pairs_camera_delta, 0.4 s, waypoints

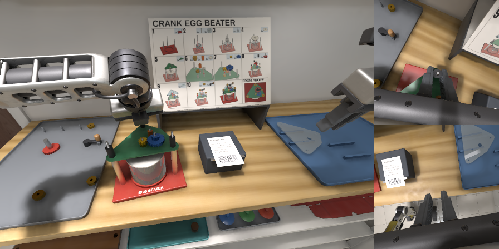R 290 -1 320, -7 55 83, 98 -12 16, 18. L -132 -13 457, -17 34 92, 95 -19 25, 14. Base. Camera 420, 0 -80 -60

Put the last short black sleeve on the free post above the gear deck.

L: position x=+0 y=+3 z=+2 rotation rx=+0.0 ry=+0.1 rz=+0.0 grip=-14 | base forward=+0 left=+0 turn_left=+0.0
